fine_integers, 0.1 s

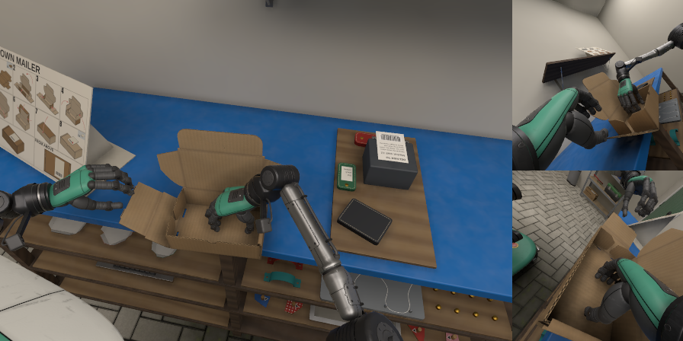R 534 -69 817, 1 1 -100, -4 100 1, 61, tips 14 8 124, 21 83 125, 4 84 125, -13 84 121, -28 87 109. L 502 169 920, 37 -66 -65, -33 56 -76, 37, tips 15 -22 124, 21 -74 125, 4 -75 125, -12 -73 122, -28 -75 109. Base. Camera 117 -210 1513, 65 13 -74, 19 -98 0
53379,-6881,81684,-681,31259,156,6075,1442,787,12371,2068,8315,12518,396,8411,12488,-1290,8444,12132,-2759,8697,10913,50187,16945,91966,-6965,25936,-11936,3745,1505,-2166,12394,2107,-7353,12497,399,-7468,12485,-1245,-7298,12173,-2762,-7474,10902,0,0,0

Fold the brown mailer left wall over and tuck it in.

53328,-7024,80269,-690,31345,93,5895,1465,1008,12403,2075,8402,12557,391,8331,12517,-1287,8462,12134,-2727,8618,10918,50441,19360,90105,-6215,26114,-12434,2382,1555,-2907,12289,2107,-7028,12447,400,-7268,12434,-1244,-7269,12170,-2756,-7442,10902,-6,12,3
